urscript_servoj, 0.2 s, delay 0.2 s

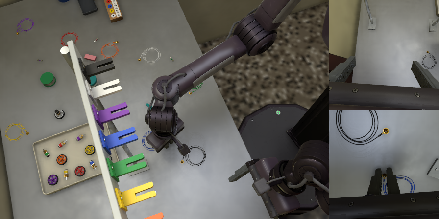R joints 19 4 -3 68 -51 -84 -51, 515 -175 12, 0 0 -100, 97 25 0, 9. L joints -2 -4 -6 127 -67 -95 -122, 456 107 236, 54 -4 -84, -20 -98 -8, 110. Torso joints 804. Camera 618 131 1020, -14 -37 -92, -87 49 -7
servoj([0.3268, 0.0631, -0.0610, 1.1856, -0.8976, -1.4688, -0.8895]) # right
rq_move(234) # right
servoj([-0.0370, -0.0638, -0.1124, 2.2091, -1.1663, -1.6495, -2.1316]) # left
rq_move(0) # left
set_torso([0.804])

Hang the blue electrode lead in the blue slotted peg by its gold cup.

servoj([0.2969, 0.0147, 0.0163, 1.2897, -0.9463, -1.5557, -0.8699]) # right
rq_move(239) # right
servoj([-0.0402, -0.0652, -0.1118, 2.2136, -1.1667, -1.6505, -2.1328]) # left
